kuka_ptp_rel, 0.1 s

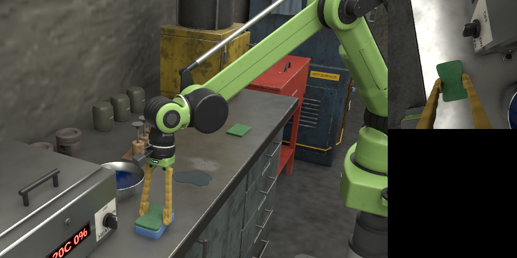R joints -55 42 119 6 82 -38, 530 727 31, -1 17 -98, 100 4 0, 48. Torso joints 197. Camera 88 1465 641, 39 -83 -40, -90 -44 3

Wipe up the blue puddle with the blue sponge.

PTP_REL {A1 0.11, A2 -0.85, A3 -0.83, A4 0.02, A5 0.01, A6 -0.11}
GRIP(47.0)
